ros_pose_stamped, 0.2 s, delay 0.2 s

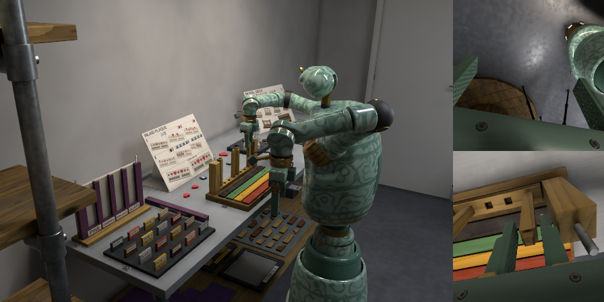R 456 -206 168, 1 -1 -100, -25 -97 1, 26. L 176 564 275, 0 1 -100, 0 -100 -1, 110. Base. Camera 13 1641 839, 27 -90 -35, -96 -29 0
right_pose: {position: {x: 0.4562, y: -0.2057, z: 0.1683}, orientation: {x: 0.992, y: -0.127, z: 0.003, w: 0.003}}
right_gripper: {position: 0.0258}
left_pose: {position: {x: 0.1755, y: 0.5635, z: 0.2746}, orientation: {x: -1.000, y: -0.001, z: 0.000, w: 0.003}}
left_gripper: {position: 0.1100}
base: {forward: 0.0000, left: 0.0000, turn_left: 0.000}

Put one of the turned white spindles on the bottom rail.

right_pose: {position: {x: 0.4565, y: -0.2055, z: 0.1851}, orientation: {x: 0.992, y: -0.129, z: 0.004, w: 0.003}}
left_pose: {position: {x: 0.1753, y: 0.5637, z: 0.2747}, orientation: {x: -1.000, y: -0.001, z: 0.000, w: 0.004}}
base: {forward: 0.0000, left: 0.0001, turn_left: 0.000}
